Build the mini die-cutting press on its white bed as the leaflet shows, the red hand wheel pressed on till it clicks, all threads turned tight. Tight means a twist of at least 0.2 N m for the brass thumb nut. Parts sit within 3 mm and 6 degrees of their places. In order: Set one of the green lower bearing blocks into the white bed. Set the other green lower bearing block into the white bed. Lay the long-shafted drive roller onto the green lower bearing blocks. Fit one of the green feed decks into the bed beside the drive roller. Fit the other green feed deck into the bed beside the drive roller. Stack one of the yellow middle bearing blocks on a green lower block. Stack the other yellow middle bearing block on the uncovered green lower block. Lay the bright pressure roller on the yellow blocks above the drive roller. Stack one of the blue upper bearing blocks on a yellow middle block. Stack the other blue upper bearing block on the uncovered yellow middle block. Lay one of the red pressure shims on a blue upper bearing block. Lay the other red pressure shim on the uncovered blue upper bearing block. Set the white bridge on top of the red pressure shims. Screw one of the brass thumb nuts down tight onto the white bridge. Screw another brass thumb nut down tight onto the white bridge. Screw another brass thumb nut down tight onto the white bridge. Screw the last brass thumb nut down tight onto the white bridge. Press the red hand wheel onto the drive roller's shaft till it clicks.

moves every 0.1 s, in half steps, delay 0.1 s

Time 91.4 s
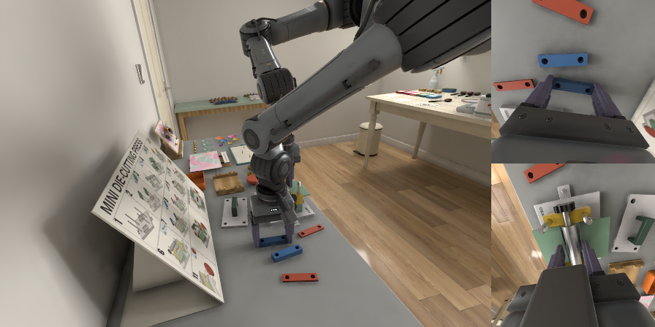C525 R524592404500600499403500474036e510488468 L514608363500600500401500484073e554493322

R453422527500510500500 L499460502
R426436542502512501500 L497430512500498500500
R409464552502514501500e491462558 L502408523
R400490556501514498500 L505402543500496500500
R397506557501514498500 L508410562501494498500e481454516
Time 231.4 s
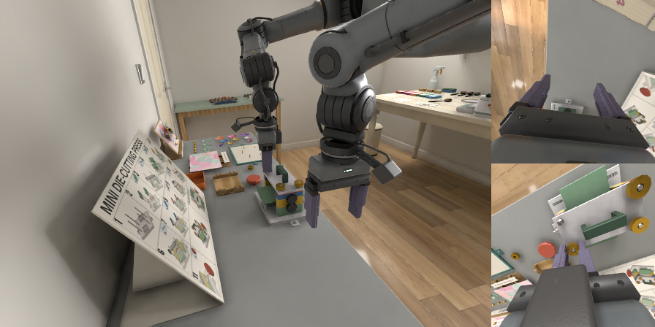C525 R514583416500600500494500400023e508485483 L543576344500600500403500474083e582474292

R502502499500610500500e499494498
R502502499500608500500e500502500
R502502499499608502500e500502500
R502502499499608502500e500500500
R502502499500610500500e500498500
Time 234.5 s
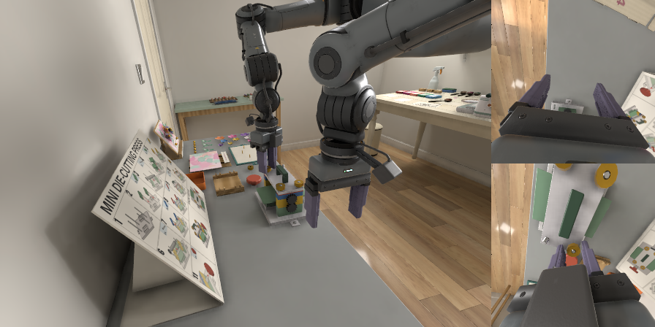C525 R514584416500600499437499422033e507476479 L543576344500600500403500474083e582474292

R500498500500388500500
R500500500502390501500
R500500500502390501500e500484485
R500500500500390500500e499490496
R499500502500390500500e501498498
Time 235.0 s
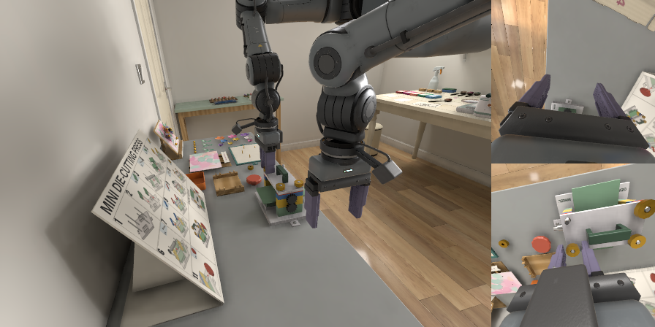C525 R514584416500600500538500408033e507468474 L543576344500600500403500474083e582474292

R500500500500390500500e500502500
R500500500500390500500e501498498
R500498500500388500500e500500500
R500500500501388498500e501502498
R500502500501398498500e500506500
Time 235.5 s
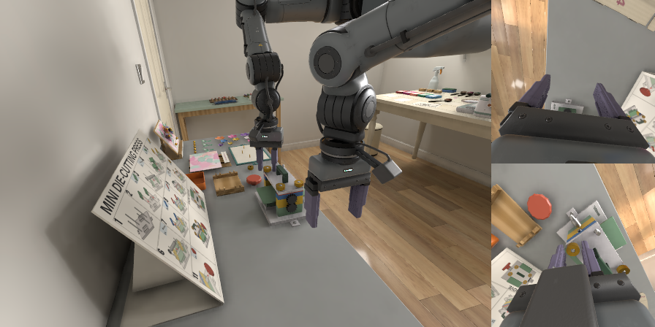C525 R514583416500600500599500489033e507468474 L543576344500600500403500474083e583474292

R500500500500436500500
hold
R500500500
hold
R500500500500500500481
hold
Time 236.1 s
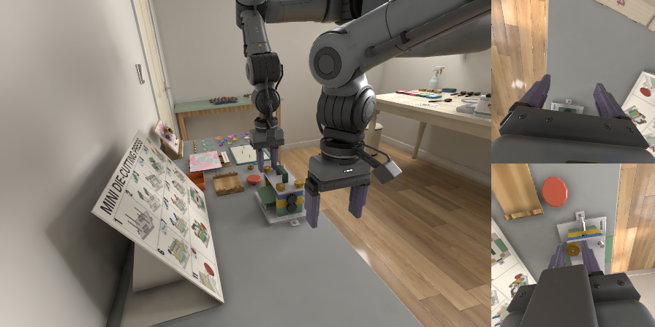C525 R514583416500600501596500527033e507468474 L543576344500600500403500474083e582474292

R500500500500502500500
R500500500500504500500
R502500501500510500500
R502500501500544500500
R502500501500582500500
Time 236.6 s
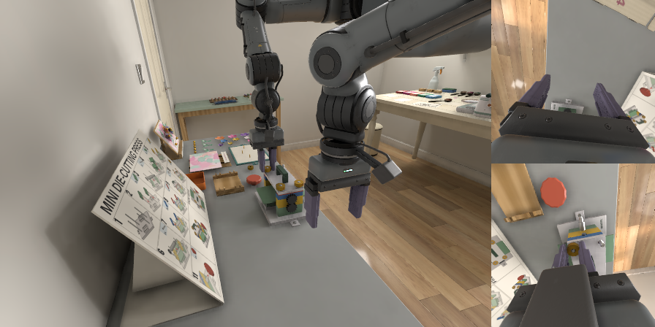C525 R514583416500600501598500519023e507468474 L543576344500600500403500474083e582474292

R502500501500598500500
R502500501500600500500
R502500501500600500500
R502500501500600500500
R502500501500600500500
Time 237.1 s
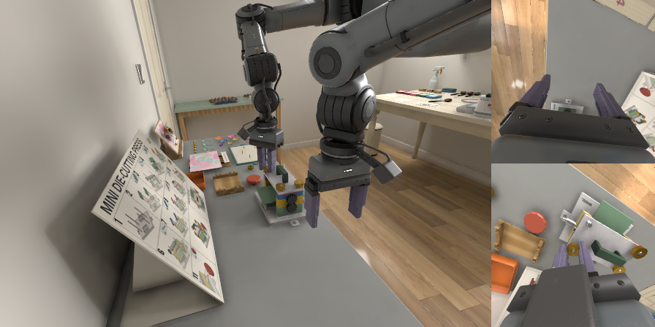C525 R514584416500600500575500434023e507476479 L543576344500600500403500474083e582474292

R502500501500600500500e502524515
R502500501500600500500
R502500499500600500500
R502500499500600500500
R502500499500596500500e504520509
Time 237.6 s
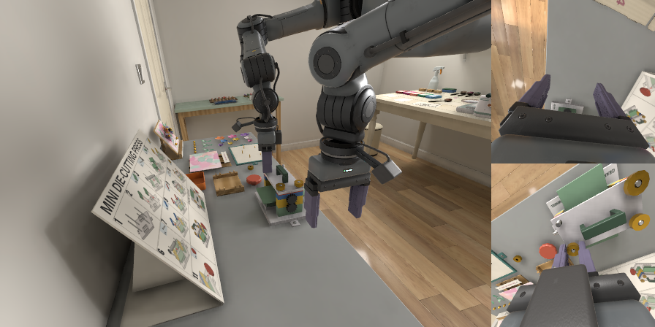C525 R514584416500600500489500401023e507484482 L543576344500600500403500474083e582474292

R502500499500576500500e501506502
R502500499500558500500e498492499
R502500499500552500500
R502500499500548500500e500502500
R500500500500486500500
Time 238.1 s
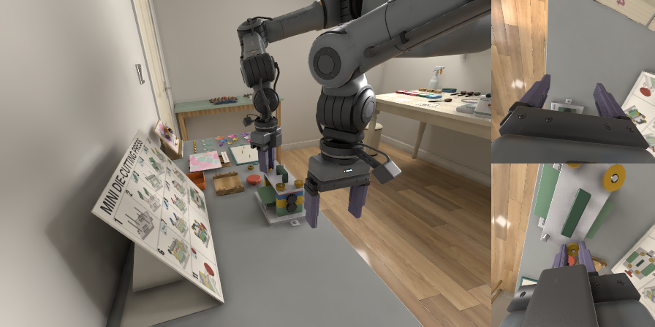C525 R514584416500600500433500425023e508486483 L543576344500600500403500474083e582474292

R500500500
hold
hold
hold
R500500500500522500500
R500500500500546500500
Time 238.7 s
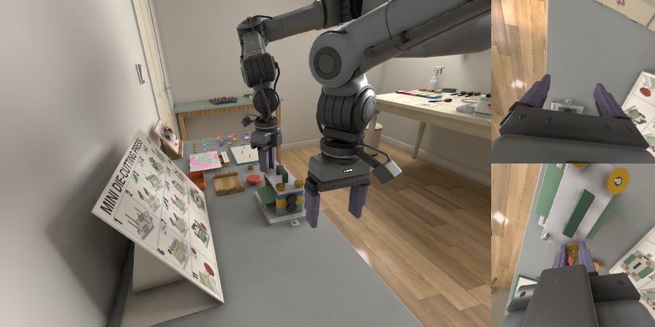C525 R514584416500600500439500421023e507485483 L543576344500600500403500474083e583474292

R500500500500558500500e499498502
R500500500500558500500
R499500502500538500500
hold
hold
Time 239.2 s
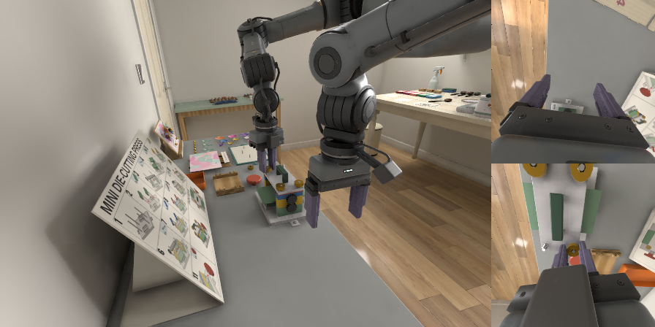C525 R514584416500600500413500450025e508486483 L543576344500600500403500474083e583474292

R500500500500502500515
hold
hold
hold
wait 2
R499496502
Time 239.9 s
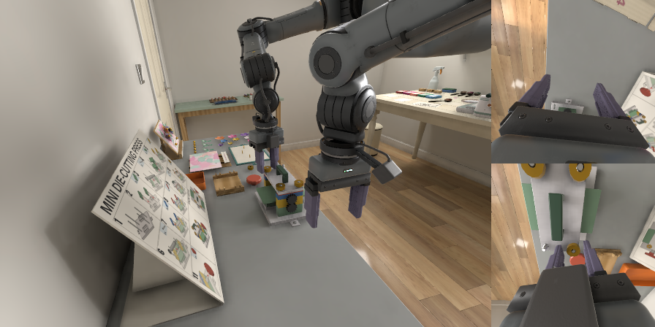C525 R514584416500600500413500451039e508486483 L543576344500600500403500474083e583474292

R498478506500494500500e496478507
R496460514500480500500
R486460544500450500500
R478474575500420500500
R474496586500406500500
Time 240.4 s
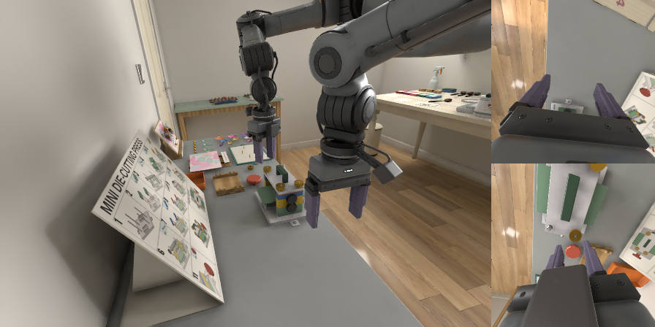C525 R512576423500600499430500429039e507480488 L543576344500600500403500474083e583474292

R475516582502404499500
R476528581502402501500e509480558
R475534584500406500500
R472540594500426500500
R471550598500452500500
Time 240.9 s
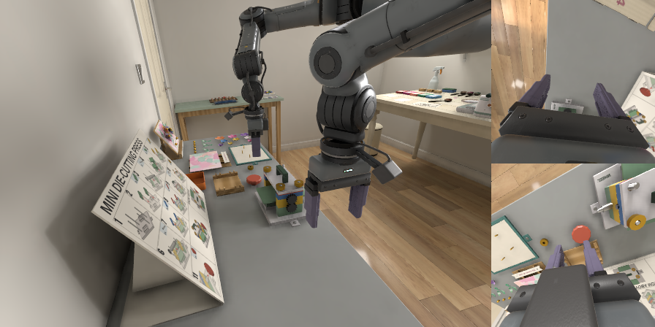C525 R505582447500600500511500401039e509474507 L543576344500600500403500474083e583474292

R472560596500476500500
R474564586500492500500
R482558559e520534534
R492548529e512536516
R497528510
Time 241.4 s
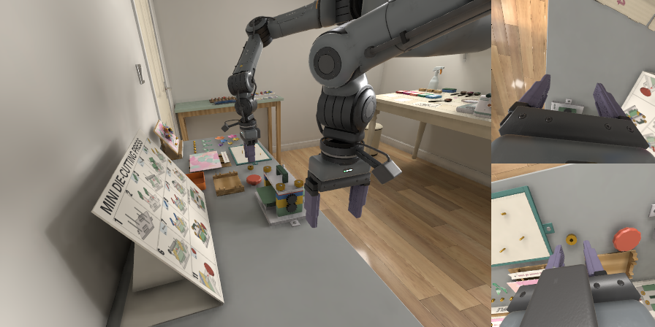C525 R498598469500600500527500404039e515480522 L543576344500600500403500474083e583474292

hold
hold
hold
hold
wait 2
R501518498
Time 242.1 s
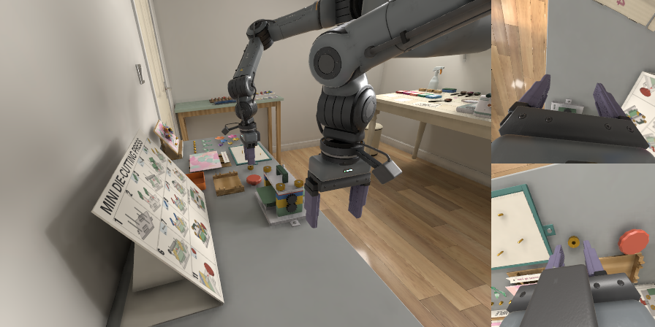C525 R498600470500600500527500404039e516482523 L543576344500600500403500474083e583474292

R503534497
R502534499
R500526500
R500516500
hold
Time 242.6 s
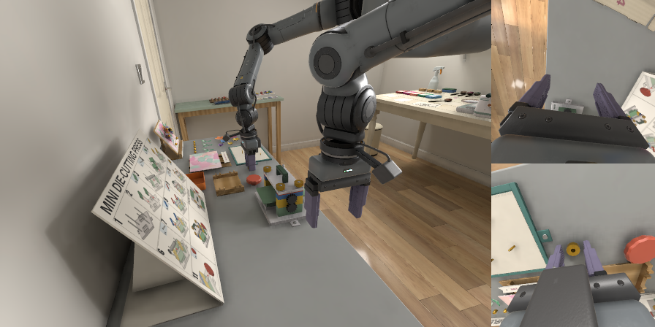C525 R499608469500600500527500404039e515487520 L543576344500600500403500474083e583474292

hold
hold
R499500502500500500474
hold
hold
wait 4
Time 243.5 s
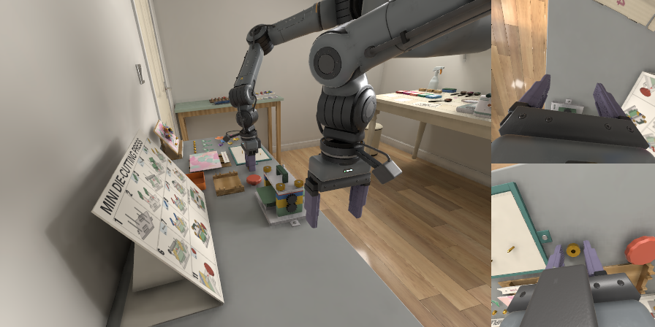C525 R498608469500600500527500404039e515487520 L543576344500600500403500474083e583474292

hold
hold
hold
R504490493500492500500
R509474484500478500500
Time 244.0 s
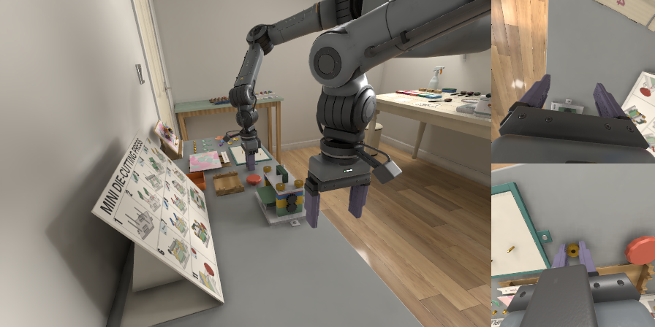C525 R499608469500600500528500404024e515487520 L543576344500600500403500474083e583474292

R517462467500456500500
R528458450500428500500
R533458441500408500500
R533460441501402498500e483482462
R532462444501402498500e484482458
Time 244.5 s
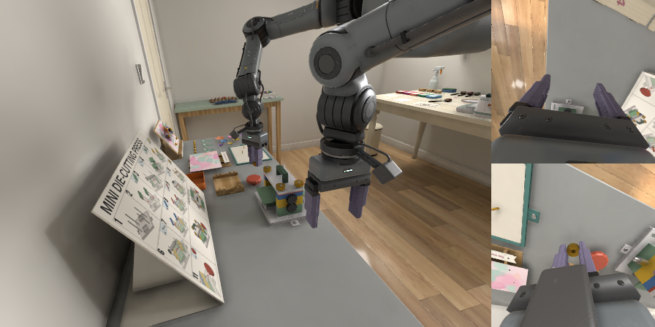C525 R505597457500600500579500438024e512481515 L543576344500600500403500474083e583474292

R533466447500402500500e484474454
R531468448500402500500e483468448
R531468448501402498500e485468448
R529466446501402498500e490484454 L500500500
R530466444500402500500e492486454
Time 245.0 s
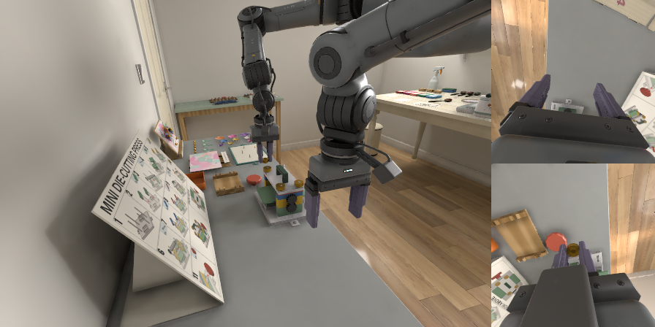C525 R514587442500600501596500528024e508474502 L543576344500600500403500474083e582474292

R534468443500400500500
R535466439498400499500
R536468437501412498500
R536472437500428500500
R531484448500452500500
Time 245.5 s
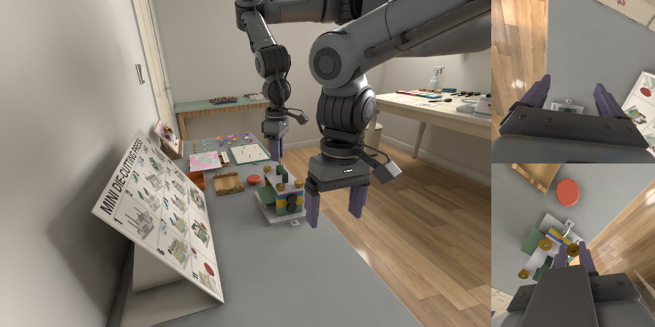C525 R524578426500600500537500593024e506467485 L543576344500600500403500474083e582474292

R518502472500478500500
R505510489
hold
hold
hold
hold
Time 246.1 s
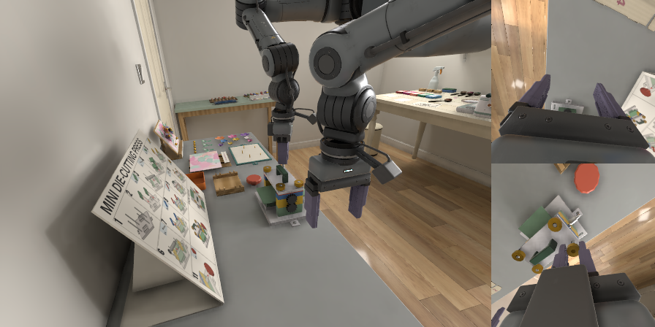C525 R527579420500600500522500597024e506467477 L543576344500600500403500474083e582474292

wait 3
R500502500
R500506500
R500508500
R500508500
R500510500
R498510499
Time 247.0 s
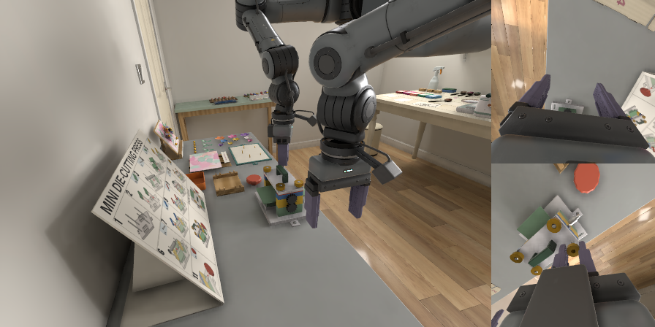C525 R527580420500600500522500597024e506468476 L543576344500600500403500474083e582474292

R498508499
R500508500
R500510500
R500510500
R500500500
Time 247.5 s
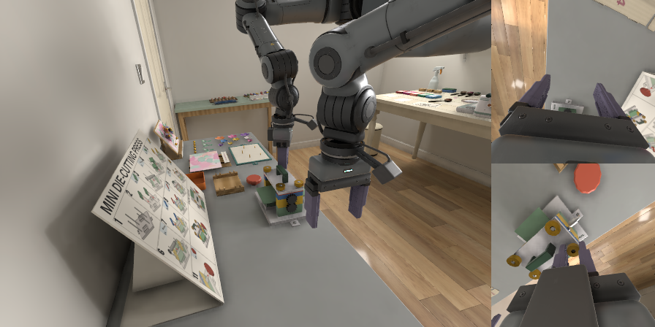C525 R527583420500600500522500597024e507470476 L543576344500600500403500474083e582474292

hold
hold
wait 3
R500500500500548500505
R502500501500598500500
R502500501500612500500
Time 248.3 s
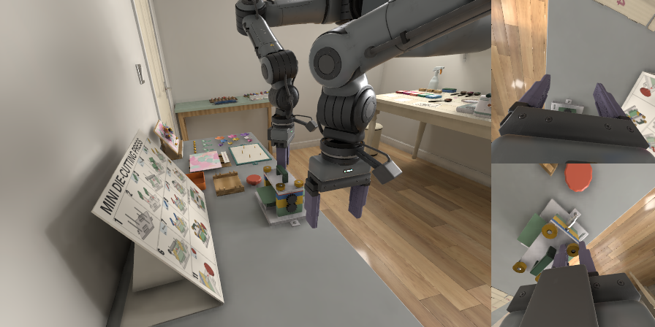C525 R527583420500600500547500588023e506471477 L543576344500600500403500474083e582474292

R502500501498612499500
R502500501498614499500
R502500501500612500500
R502500499501612498500e503526511
R502500499500614500500
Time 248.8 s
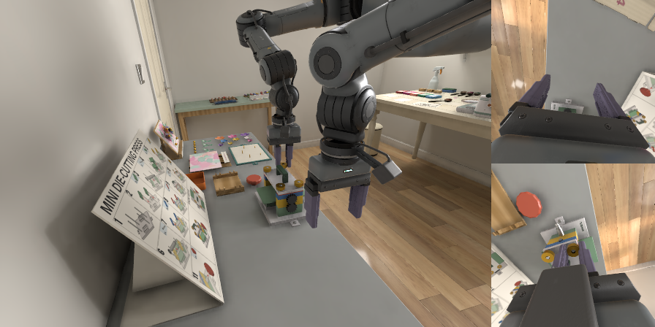C525 R527583420500600500600500500023e507480482 L543576344500600500403500474083e582474292

R502500499500614500500
R502500499498614499500e502514507
R502500499498612499500e500498500
R502500499500612500500
R502500499500614500500e499496498
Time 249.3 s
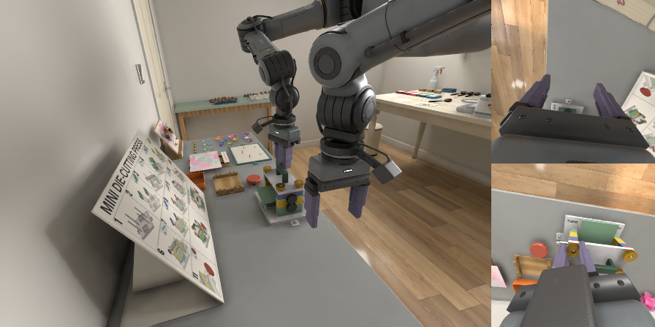C525 R527583420499600500547500412023e507484484 L543576344500600500403500474083e582474292

R502500499498614499500
R501500498498612499500e499498502
R501500498498614499500e499492496
R501500498500614500500
R501500498500612500500e500500500
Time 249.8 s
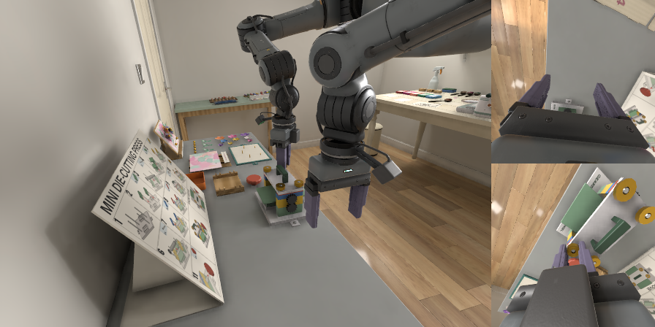C525 R527583420500600500443500418023e507484483 L543576344500600500403500474083e582474292

R501500498498612499500e499496502
R501500498498614499500e500498500
R500500500500614500500e500502500
R500500500500612500500e501506504
R500500500500614500500e500498500
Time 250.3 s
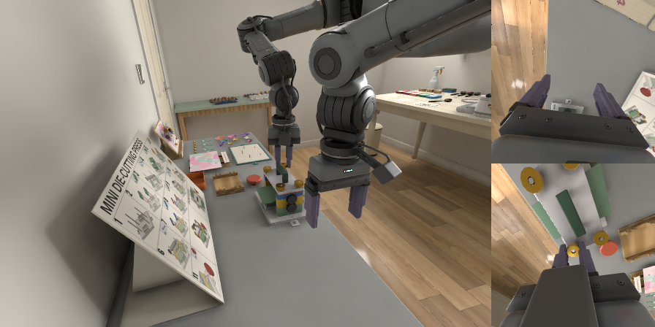C525 R527583420500600500401500512023e507484483 L543576344500600500403500474083e582474292

R500500500500614500500
R500500500500614500500e502514507
R500500500500604500500
R500500500500564500500
R500500500500522500500
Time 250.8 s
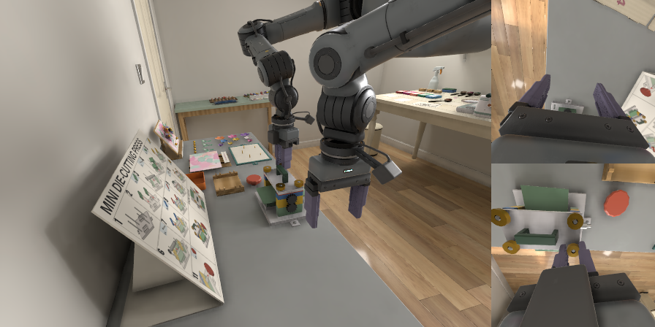C525 R527583420500600500457500590023e508487485 L543576344500600500403500474083e582474292

R500500500500504500500
hold
R500500500500500500510
hold
R500500500500498500500
R500500500500496500500
R500500500500488500500
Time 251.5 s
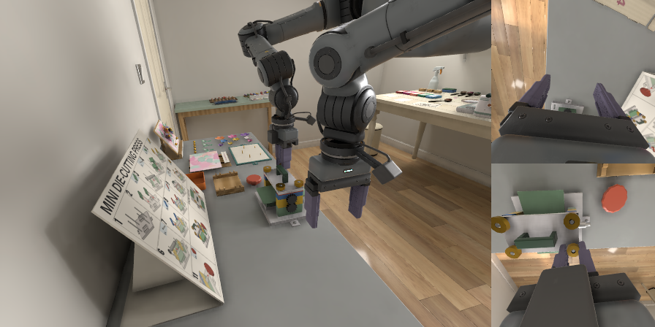C525 R527583420500600500461500592030e508488485 L543576344500600500403500474083e583474292

R500500500500450500500
R500500500500410500500
R500500500500394500500e495474488
R500500500500392500500
R500500500500392500500
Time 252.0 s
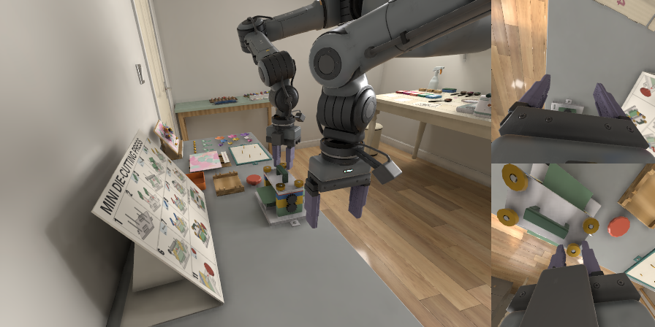C525 R527583420500600500411500546033e507485484 L543576344500600500403500474083e583474292

R502500501500390500500e497474489
R500500500500390500500
R500498500500392500500e497470487
R502500501500392500500
R501500498500390500500e499470481
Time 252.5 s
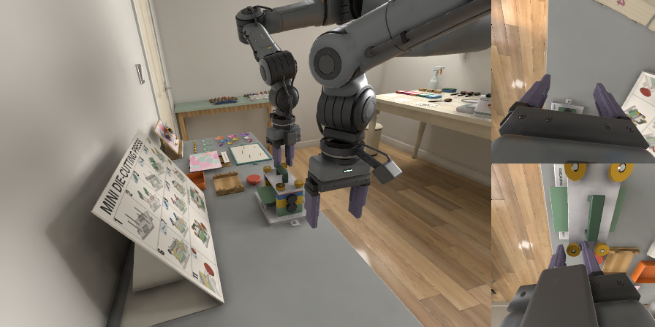C525 R527583420500600500416500446033e507477480 L543576344500600500403500474083e582474292

R500500500500390500500
R500498500500390500500e500466484
R500500500500390500500
R500500500500392500500
R500500500500392500500e501488490
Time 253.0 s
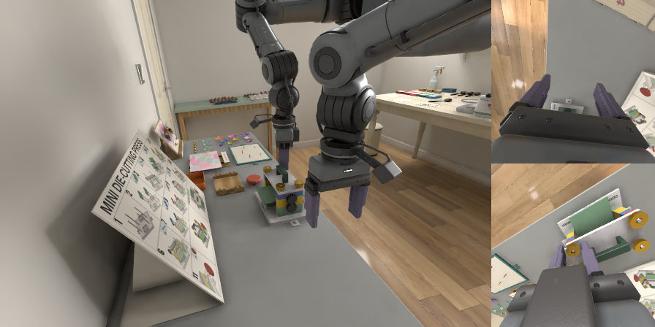C525 R527583420500600500505500400033e507469475 L543576344500600500403500474083e582474292

R500500500500390500500
R499500502500390500500e499500502
R500500500500392500500
R502500501500392500500e499504504
R501498498500390500500
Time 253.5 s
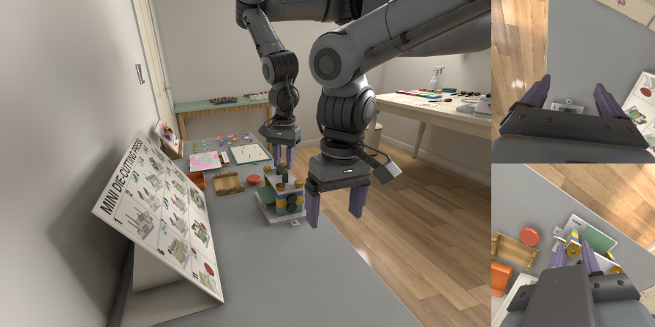C525 R527583420500600500589500455033e507466473 L543576344500600500403500474083e582474292

R500500500500390500500e499502504
R500500500500390500500
R500500500500390500500e499504504
R501500498500392500500
R500502500500392500500e499504504
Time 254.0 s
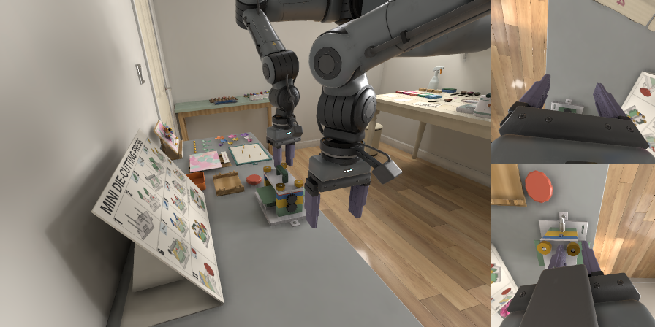C525 R527583420500600500583500555033e507467474 L543576344500600500403500474083e582474292

R500500500500398500500
R499500502500438500500
R500498500500480500500
hold
hold
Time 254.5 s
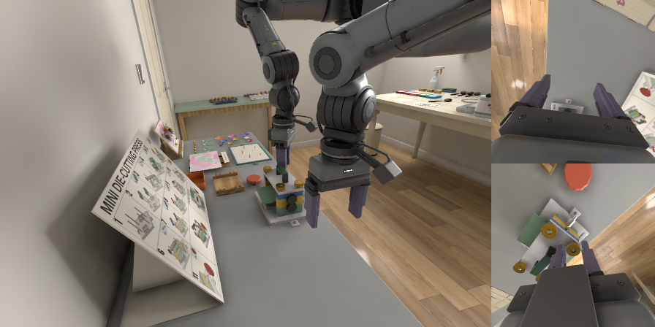C525 R527583420500600500538500592033e507465473 L543576344500600500403500474083e583474292

R500500500500500500486
hold
R500500500500504500500
R500500500500512500500
R500500500500550500500
R500500500500590500500
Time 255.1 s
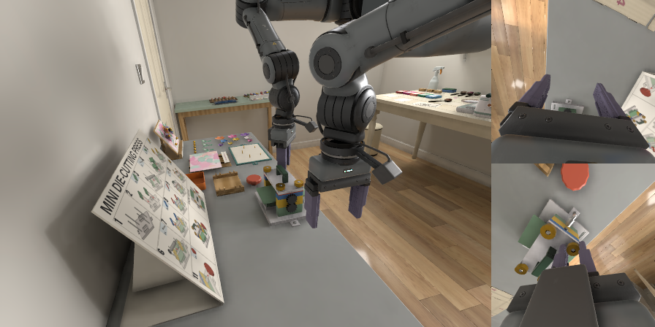C525 R527583420500600500547500588024e507466473 L543576344500600500403500474083e582474292

R500500500500606500500
R500500500500608500495
R502502501500608500500
R502502501500608500500
R502502501498610499500
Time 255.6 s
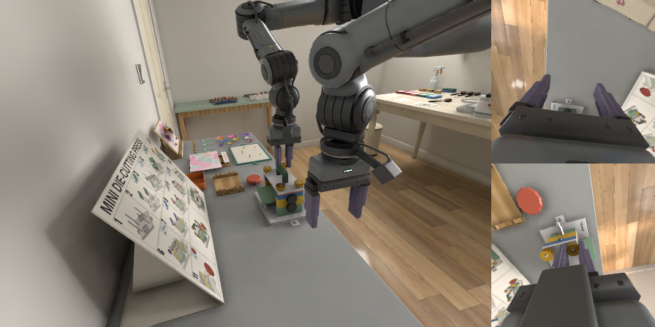C525 R527583420500600500600500507023e506474478 L543576344500600500403500474083e583474292

R502502501498610499500
R502502501500608500500e502526515
R504502501501608498500
R504502501501610498500
R504502501500610500500e503524511
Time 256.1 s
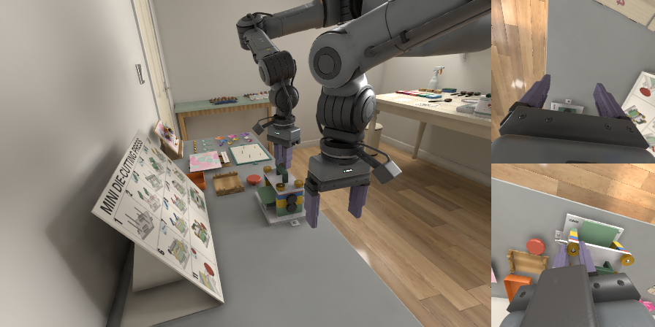C525 R527583420500600500556500417023e507482483 L543576344500600500403500474083e582474292

R504502501500608500500e501508504
R504502501498608499500e500498500
R504502499498610499500
R504502499499610498500e500498500
R504502499498608499500
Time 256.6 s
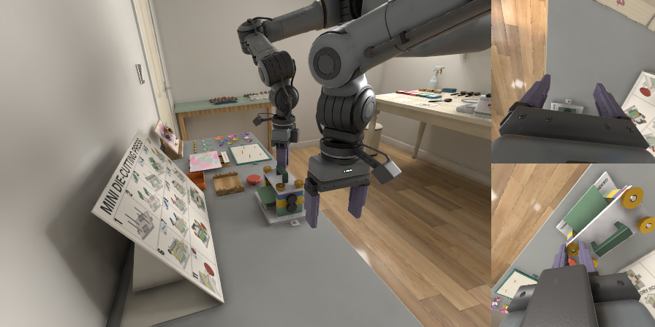C525 R527583420499600500455500410023e508486484 L543576344500600500403500474083e582474292

R504502499500608500500e499496498
R502502499500610500500e498496499
R502502499500608500500e500502500
R502502499498608499500e501498498
R502502499498610499500
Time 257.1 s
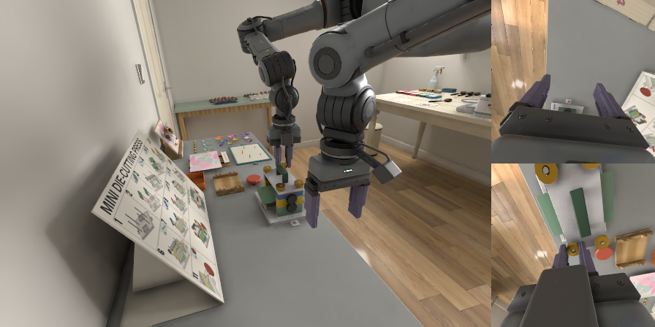C525 R527583420500600500400500493023e508485484 L543576344500600500403500474083e582474292

R502502499500610500500e500502500
R501502498500610500500e499496498
R501502498500608500500
R501502498500602500500e504520509
R501502498498564499500
